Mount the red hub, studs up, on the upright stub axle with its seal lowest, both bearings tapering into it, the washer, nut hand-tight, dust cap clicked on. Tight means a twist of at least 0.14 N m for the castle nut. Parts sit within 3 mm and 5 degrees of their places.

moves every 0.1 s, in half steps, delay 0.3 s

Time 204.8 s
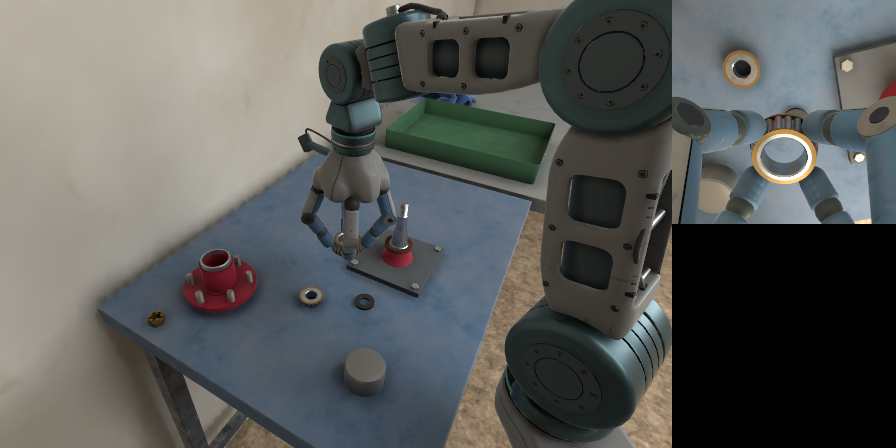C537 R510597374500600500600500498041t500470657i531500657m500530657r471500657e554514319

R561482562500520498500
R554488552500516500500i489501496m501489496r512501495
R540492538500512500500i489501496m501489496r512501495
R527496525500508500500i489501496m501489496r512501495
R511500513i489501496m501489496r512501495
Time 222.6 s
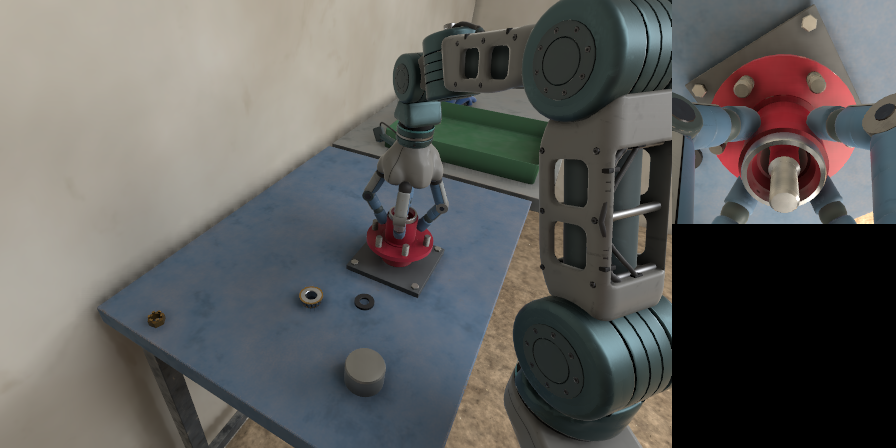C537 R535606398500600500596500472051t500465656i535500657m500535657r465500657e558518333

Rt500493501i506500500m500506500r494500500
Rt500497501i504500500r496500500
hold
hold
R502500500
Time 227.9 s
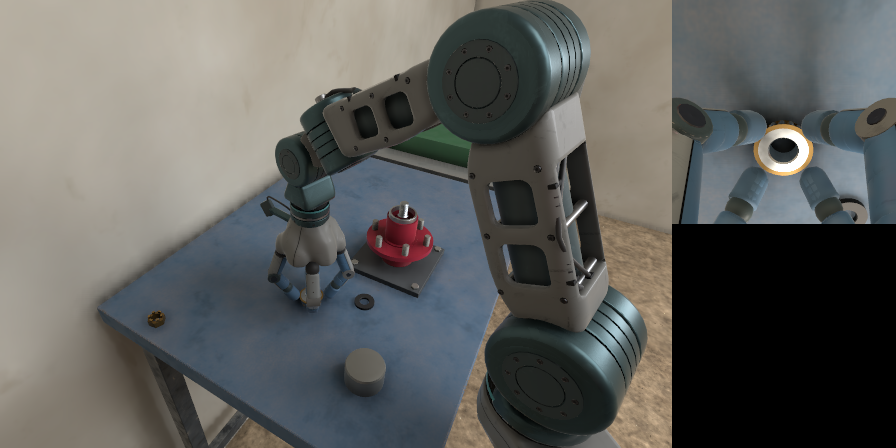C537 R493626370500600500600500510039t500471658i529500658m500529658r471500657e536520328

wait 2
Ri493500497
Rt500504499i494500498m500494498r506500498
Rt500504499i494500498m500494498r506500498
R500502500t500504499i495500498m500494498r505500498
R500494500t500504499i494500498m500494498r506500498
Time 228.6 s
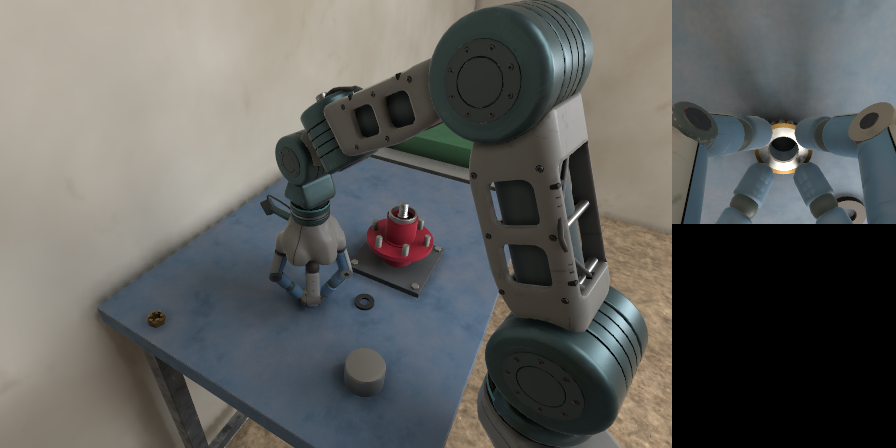C537 R493625370499600500600501510028t500476656i523500656m500523656r477500656e536520328

R502480500t500503499i492500497m500493497r507500497e511498496
R509460506500502500500t500504498i491500496m500492496r509500496e522494493
R520446513500504500500t500505497i490500495m500491495r510500495
R532432522500510500500m500490495
R546424531500514498500
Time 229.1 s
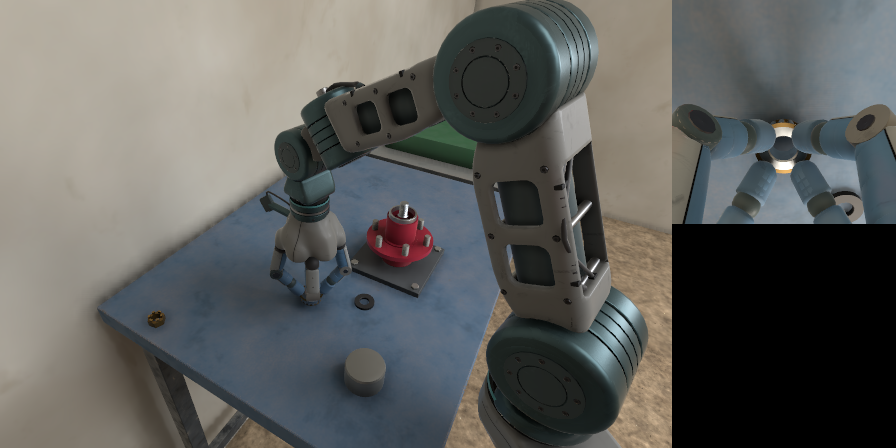C537 R494622370500600500600500510023t500479656i521500656m500521655r479500655e537520327

R559420539500518498500
R564422542498520500500
R569426545498520500500
R573430548500520500500
R576438553500520500500
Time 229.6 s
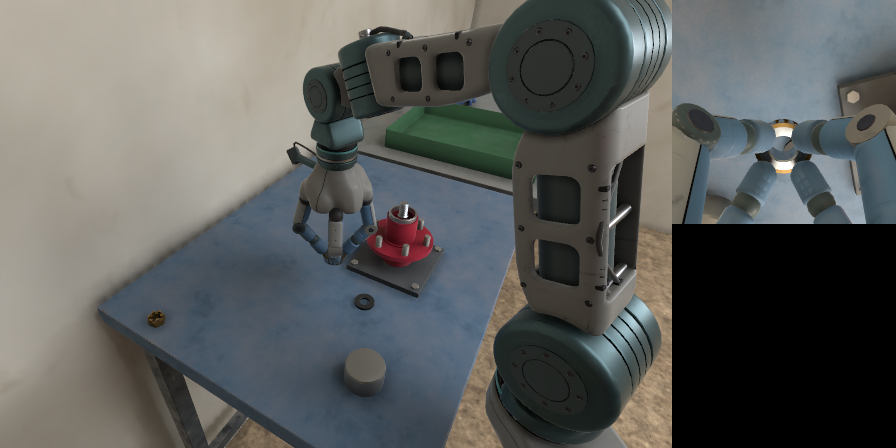C537 R505603378500600500600500498023t500478655i521500656m500521655r479500655e547516324

R580448554500520498500
R576468551500518498500e529506525
R567486545500514500500
R551500535500510500500
R532508522500508500500
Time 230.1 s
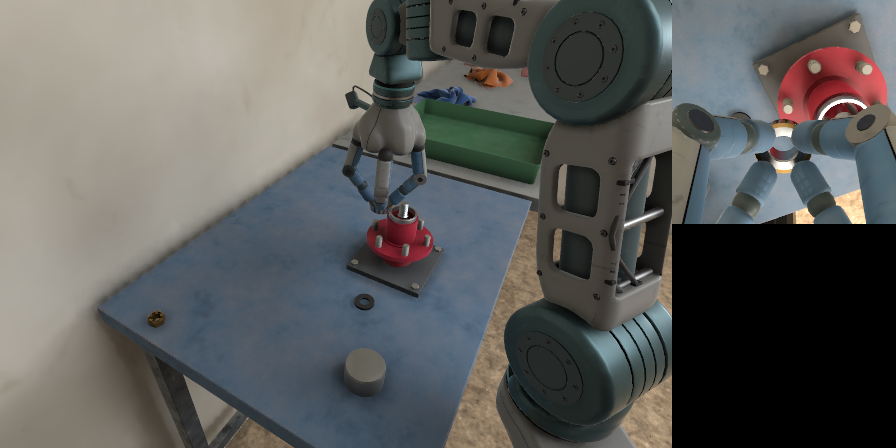C537 R525587391500600500598500480023t500478655i521500656m500521655r479500655e555516325

R514508510
hold
R500500500500500498500
hold
hold
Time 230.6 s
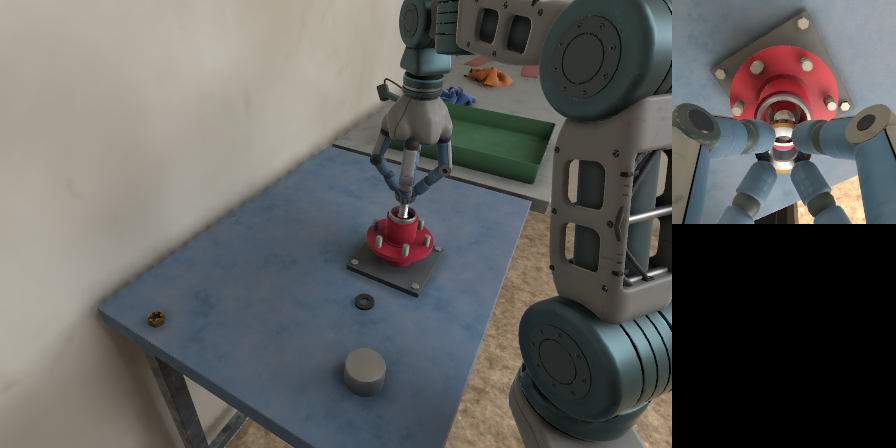C537 R535587398500600500596500472023t500478655i521500656m500521655r479500655e560517330

hold
R500504500
R500508500
R500510500
R500510500
R500510500
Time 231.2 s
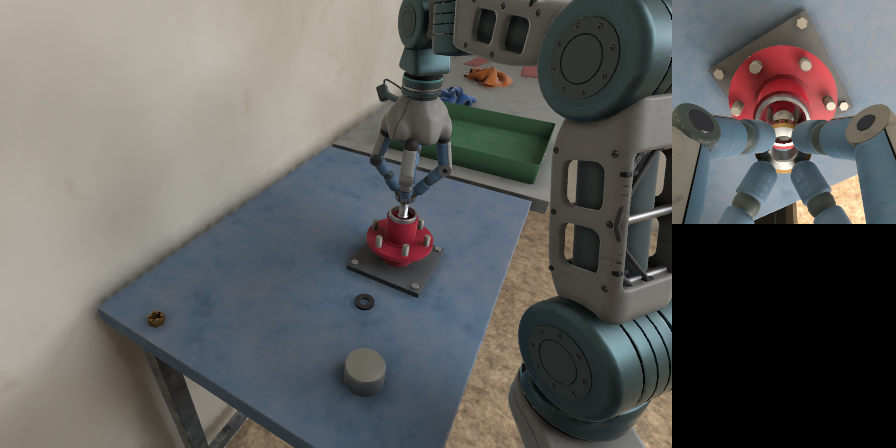C537 R535587398500600500596500473023t500478655i521500656m500521655r479500655e560517330

R500510500
R500510500
R500512500
R500512500
R500510498
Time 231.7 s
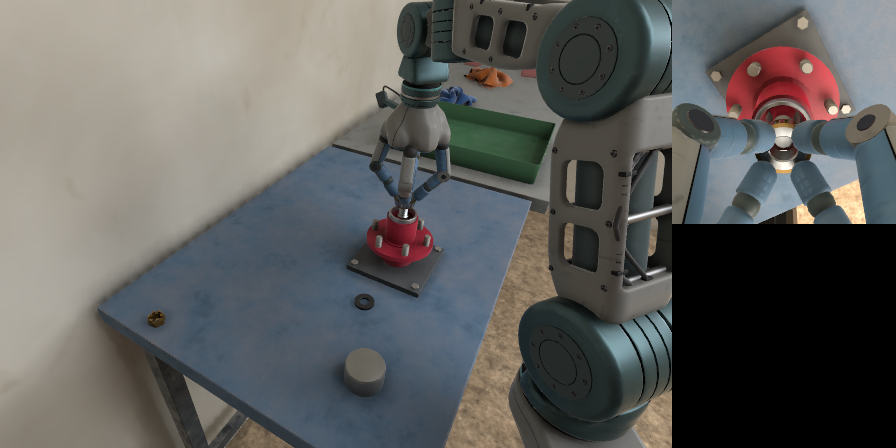C537 R535590398500600500596500473023t500478655i521500656m500521655r479500655e560517330

R500510498
R500510500
R500512500
R500512500
R500510500
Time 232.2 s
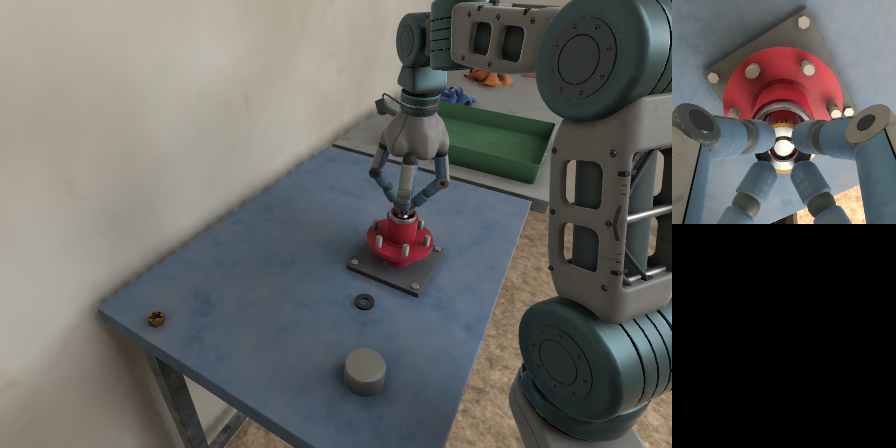C537 R535594397500600500596500473023t500478655i521500656m500521655r479500655e560517330

R500508500
R500508500
R500508500
R500508500
R500506500
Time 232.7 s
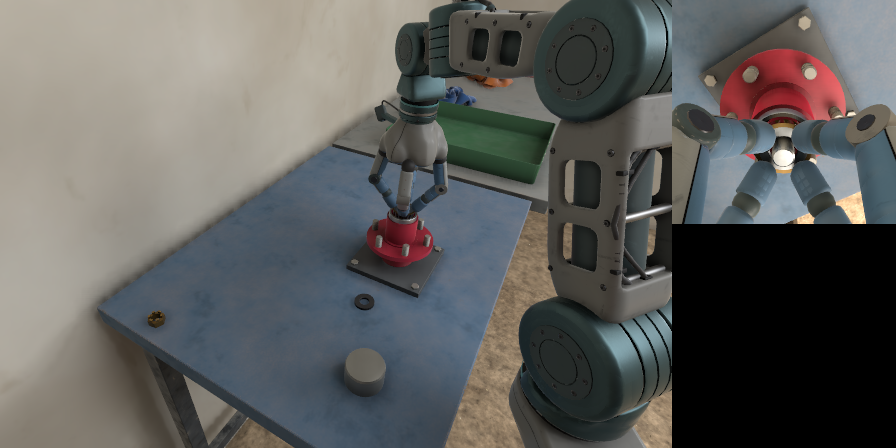C537 R535597398500600500596500473023t500478655i521500656m500521655r479500655e559518331

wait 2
Rt500505498m500491496
Rt500502499i495500497m500495497r505500497
Rt500495501i503500500m500504500r497500500
Rt500491502i509500502m500510502r491500502
R500500500t500490503i511500503m500511503r490500503
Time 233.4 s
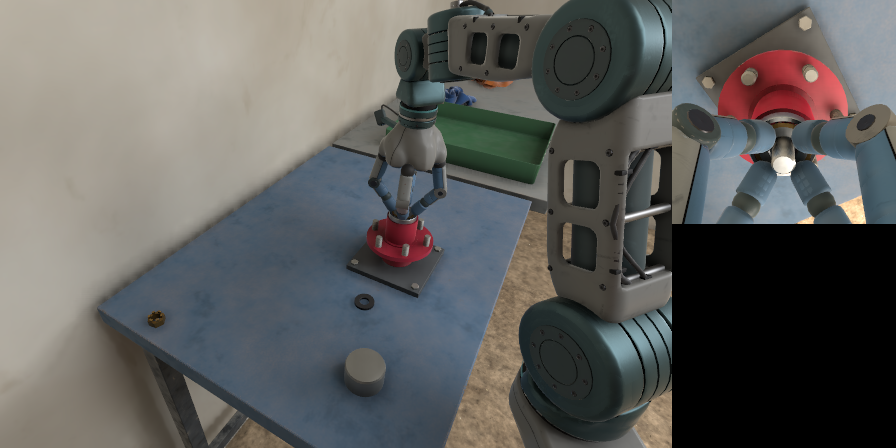C537 R535598398500600500596500473023t500478655i521500655m500521655r479500655e559518331

Rt500491502i508500502m500508502
Rt500497501r496500501
Rm500501500
Rt500501500
hold
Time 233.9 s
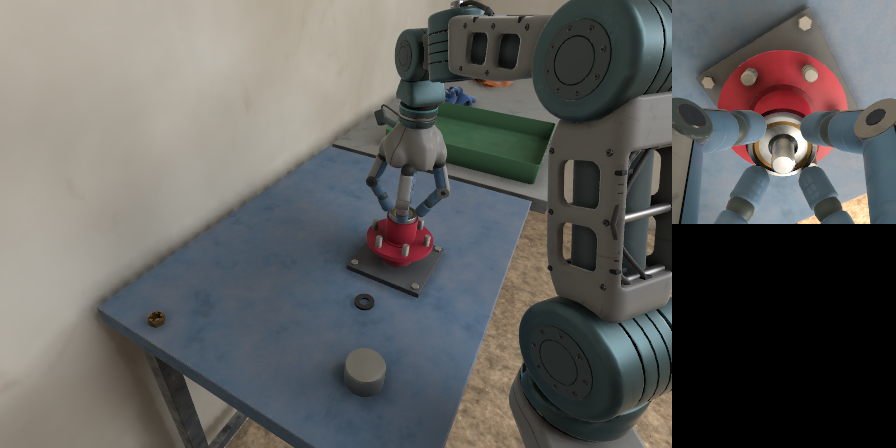C537 R535598398500600500596500473042t500469658i530500657m500530657r470500657e559518331

hold
R500486500
R500472498
R497454495
R494446490503498503500
R485462478509494504500
R478486462516492504500
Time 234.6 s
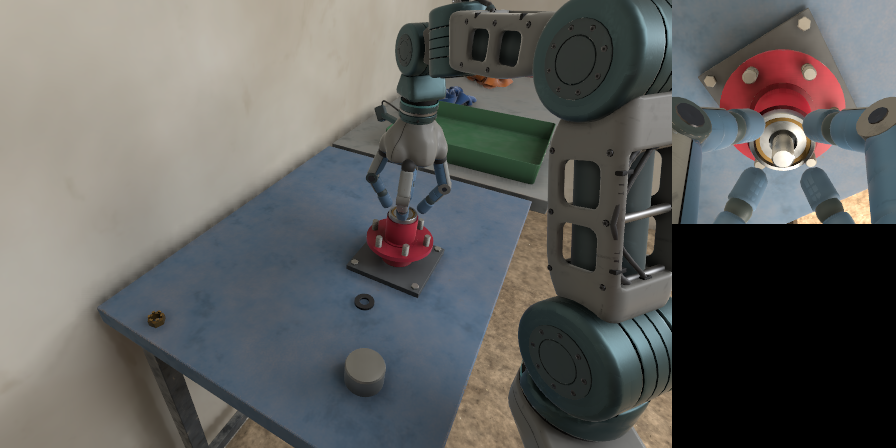C537 R535596398500600500596500473043t500468658i531500658m500531657r469500658e559517331

R469516449521488505500
R464540442527486508500
R465554438531484509500e539490421
R465560438533484510500
R467562439530484511500
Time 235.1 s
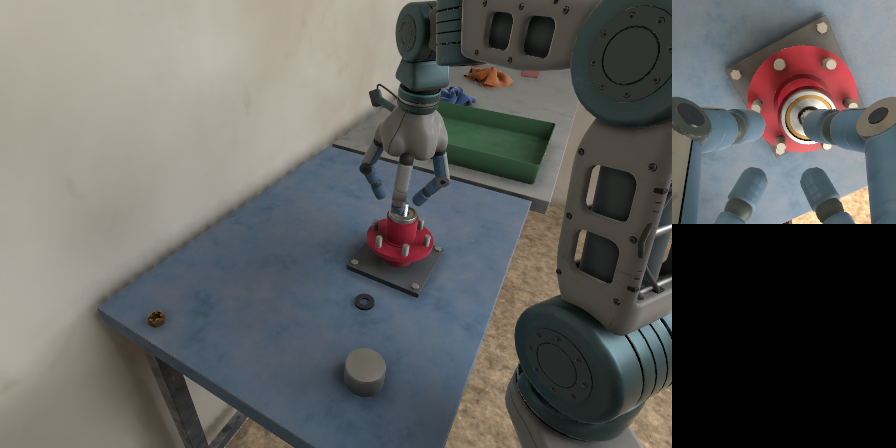C537 R530589391497599511598506479043t500468658i531500658m500531657r469500658e562514318

R466562443528484511500
R472552452525486508500e526504475
R478540464519488507500e531500507
R482532471515492508500e531496532
R486528474513492507500e521496534
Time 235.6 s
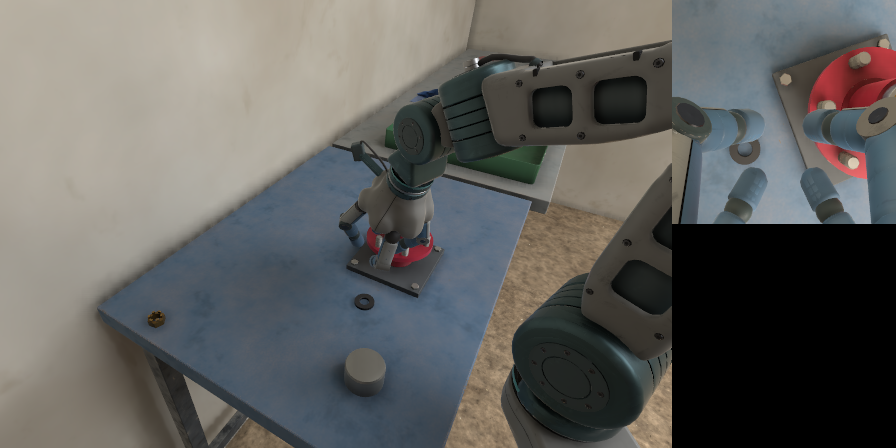C537 R521605376485592537598518496043t500468658i531500658m500531657r469500658e570513301

R486526474511492505500e507498524
R488518481507494504500e499500512
Re499500504
R499500498
R500500500500500500500
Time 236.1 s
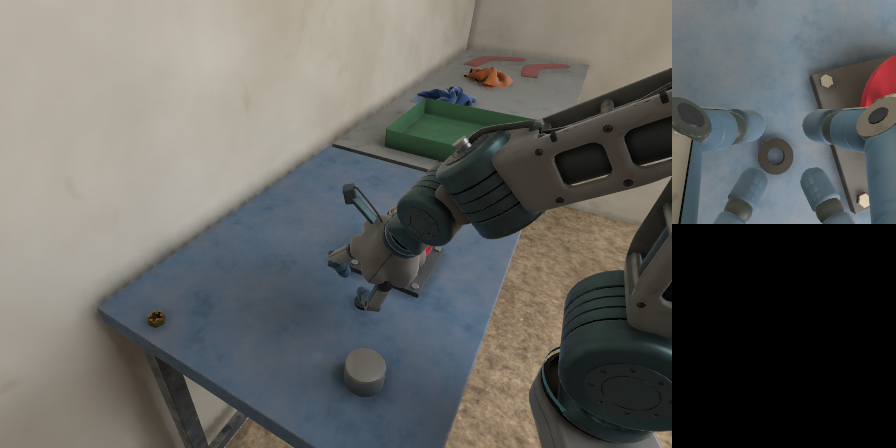C537 R516614368476584549597523507043t500468658i531500658m500531657r469500658e576512306

R500500500
Rt500502500i499500500m500499500r502500500
R502504500493500496500t500503499i496500499m500497499r504500499
R503510505483500492500t500506498i491500497m500492497r509500497
R504516509474500488500t500503499i497500499m500497499r504500499
R504520509471500485500t500505499i493500498m500493498r507500498
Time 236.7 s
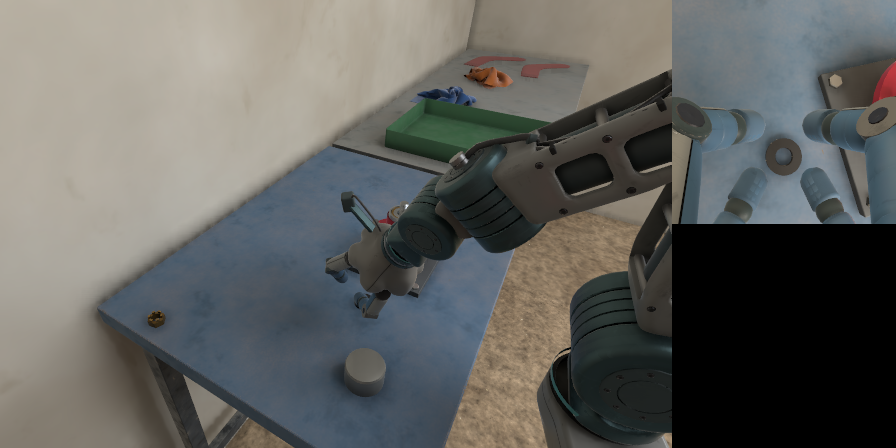C537 R515615367475583550597524509043t500469658i531500658m500531657r469500658e576512307

R504520509469500484500t500500501i500500501m500501500r500500501
R504520509469500484500t500503499i494500498m500495499r505500498
R504520509471500485500t500497501i504500502m500504502r495500502
R503522507471500485500
R501522504470500487500
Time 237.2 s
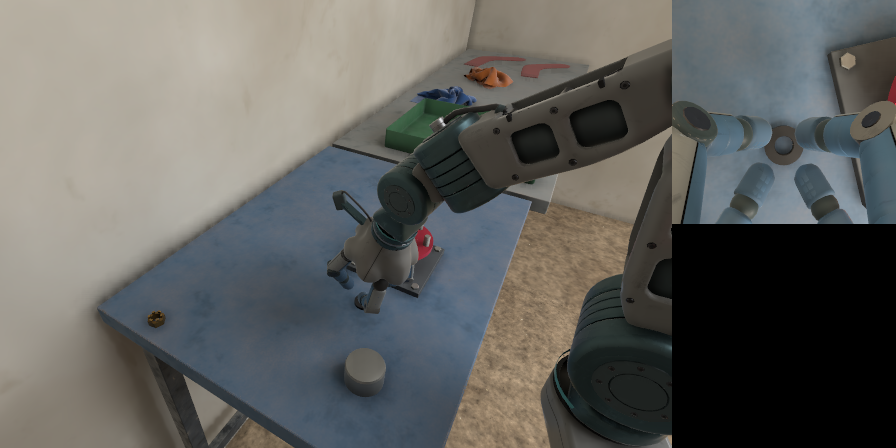C537 R516619368485594530599514504030t500475656i524500656m500524655r477500656e569513312

R499524504474500488500i503500501
R499522504481500491500
R500518502
R502512500
hold
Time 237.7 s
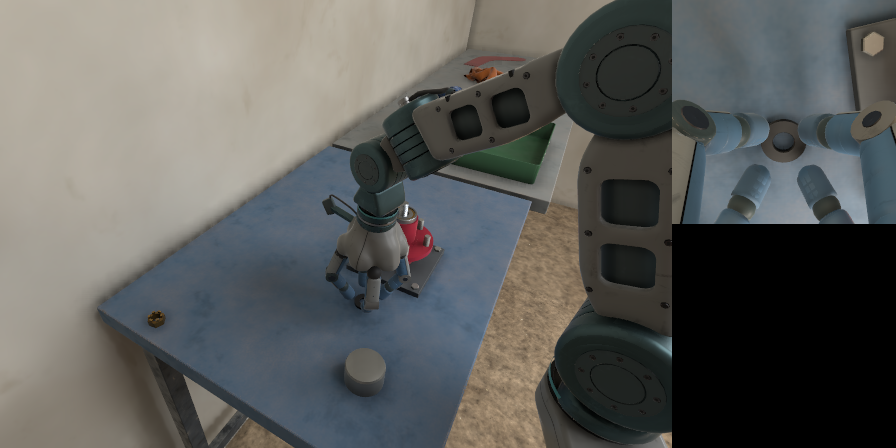C537 R517625369498600504600502502036t500472657i527500657m500528657r472500657e558517324

hold
Rt500505500i495500500m500496500r505500500
hold
Rt500505500i495500500m500496500r505500500
Rt500505500i495500500m500496500r505500500
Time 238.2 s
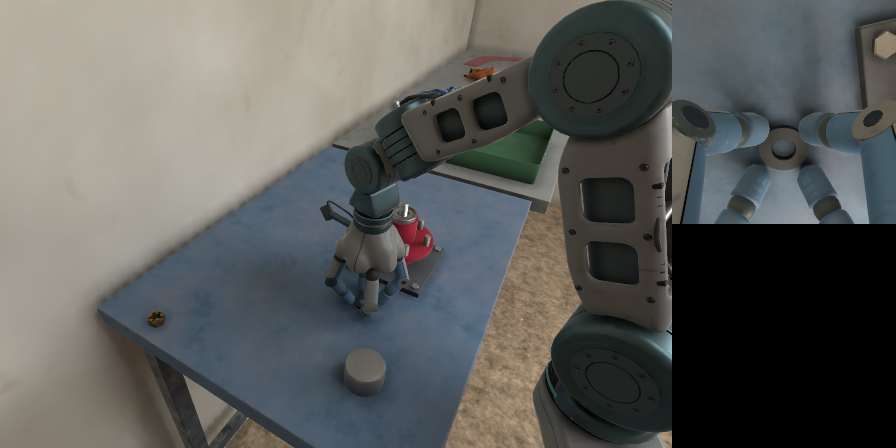C537 R517628369500600500600500502036t500472657i528500657m500528657r472500657e556519327

Rt500499500i498500500m500496500r505500500
Rt500499500i500500499m500498500r500500499
R500504500t500504498i494500497m500496498r505500497
Rt500507498i491500496m500493497r508500496
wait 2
Rt500503499i495500499m500495498r505500499
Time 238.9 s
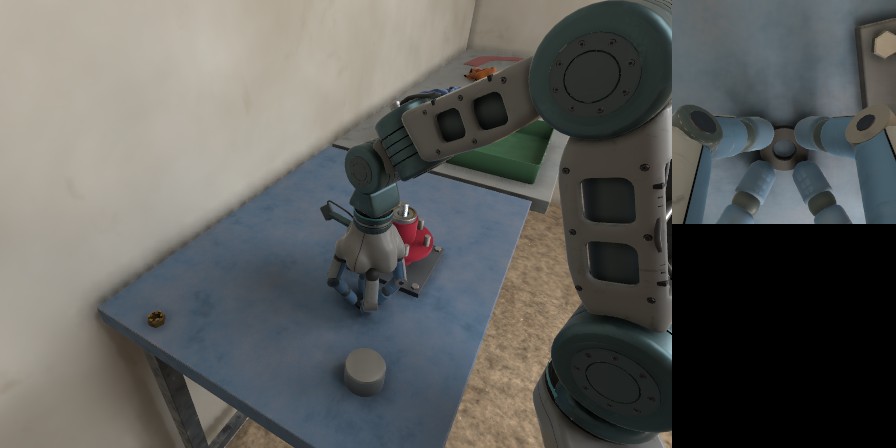C537 R517628369500600500600500502026t500477657i523500657m500522657r477500657e556519327

Rt500503499i494500498m500495498r506500498
Ri493500497m500494497r507500497
R500502500t500503498
R500494500
R500482500
R500464500e517496490
R501450502500502498500
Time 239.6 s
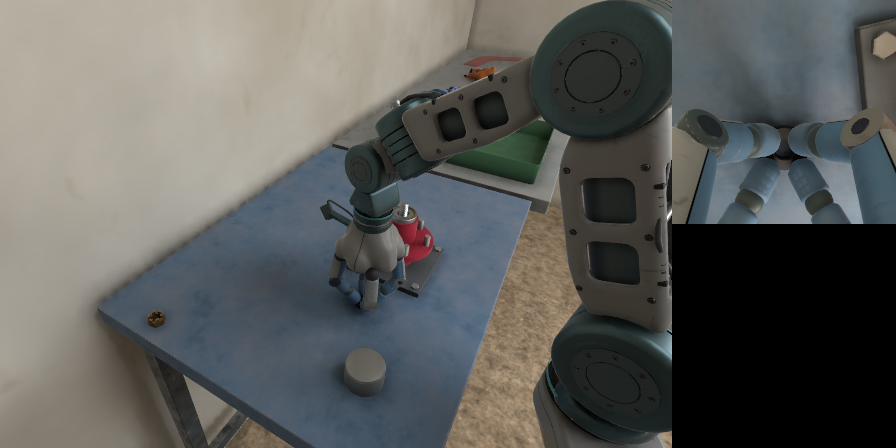C537 R517627369499600500600501502016t500483656i518500656m500518656r482500656e556518327

R504434507500508500500
R507424512500512500500
R513414522500514500500
R521412532498516500500
R528418546498518500500
